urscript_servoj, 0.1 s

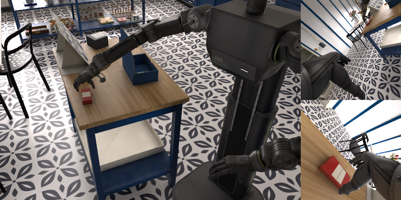R joints -2 66 -14 74 31 -43 33, 422 -645 845, -15 -30 -94, 90 -44 0, 70, tips 12 -2 105, 17 80 106, 4 81 105, -10 81 102, -23 81 89. L joints 55 82 -96 127 60 -12 -3, 368 209 917, 15 -18 -97, -56 80 -23, 81, tips 13 10 103, 18 -89 104, 3 -89 105, -11 -90 102, -24 -88 86. Torso joints 801. Base. Camera 939 503 1651, -52 -62 -59, -77 64 0
servoj([-0.0292, 1.1486, -0.2431, 1.2923, 0.5330, -0.7510, 0.5700]) # right
rq_move(33) # right
set_thumb([0.012, -0.002, 0.105]) # right
set_index([0.017, 0.080, 0.106]) # right
set_middle([0.004, 0.081, 0.105]) # right
set_ring([-0.010, 0.081, 0.102]) # right
set_little([-0.023, 0.081, 0.089]) # right
servoj([0.9569, 1.4312, -1.6710, 2.2180, 1.0487, -0.2042, -0.0490]) # left
rq_move(0) # left
set_thumb([0.013, 0.010, 0.103]) # left
set_index([0.018, -0.089, 0.104]) # left
set_middle([0.003, -0.089, 0.105]) # left
set_ring([-0.011, -0.090, 0.102]) # left
set_little([-0.024, -0.088, 0.086]) # left
set_torso([0.801])
set_base([0.000, 0.000, 0.0000])

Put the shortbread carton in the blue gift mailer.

servoj([0.0509, 1.0358, -0.2928, 1.1487, 0.4632, -0.6729, 0.5272]) # right
rq_move(56) # right
set_thumb([0.012, 0.002, 0.105]) # right
set_index([0.017, 0.078, 0.106]) # right
set_middle([0.004, 0.077, 0.105]) # right
set_ring([-0.010, 0.077, 0.102]) # right
set_little([-0.023, 0.078, 0.090]) # right
servoj([0.9573, 1.4310, -1.6715, 2.2175, 1.0503, -0.2040, -0.0505]) # left
set_base([0.000, 0.000, 0.0002])
